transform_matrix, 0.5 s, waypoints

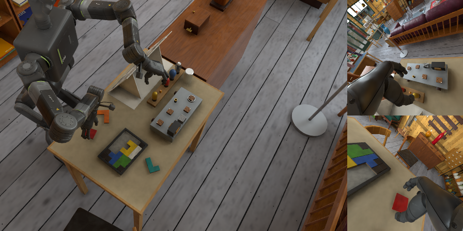R 276 -282 49, 1 -2 -100, -19 -98 2, 72, tips 15 3 124, 24 90 126, 7 91 125, -10 41 66, -21 39 59. L 553 -70 312, 0 0 -100, -94 -35 0, 61, tips 15 -9 124, 24 -85 125, 6 -85 126, -10 -41 66, -21 -39 59. Base. Camera 708 -929 1495, -2 51 -86, 97 22 10
right matrix: 0.981 -0.193 0.005 0.276 -0.193 -0.981 -0.018 -0.282 0.009 0.017 -1.000 0.049; gripper: 0.072; thumb: 0.015 0.003 0.124; index: 0.024 0.090 0.126; middle: 0.007 0.091 0.125; ring: -0.010 0.041 0.066; little: -0.021 0.039 0.059
left matrix: 0.352 -0.936 0.001 0.553 -0.936 -0.352 -0.001 -0.070 0.001 0.000 -1.000 0.312; gripper: 0.061; thumb: 0.015 -0.009 0.124; index: 0.024 -0.085 0.125; middle: 0.006 -0.085 0.126; ring: -0.010 -0.041 0.066; little: -0.021 -0.039 0.059
base: 0.000 0.000 0.000

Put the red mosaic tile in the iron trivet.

right matrix: 0.997 -0.075 0.003 0.261 -0.075 -0.997 -0.021 -0.281 0.004 0.021 -1.000 0.033; gripper: 0.073; thumb: 0.015 0.004 0.124; index: 0.024 0.091 0.126; ring: -0.010 0.041 0.065
left matrix: 0.352 -0.936 0.001 0.554 -0.936 -0.352 -0.001 -0.070 0.001 0.000 -1.000 0.312
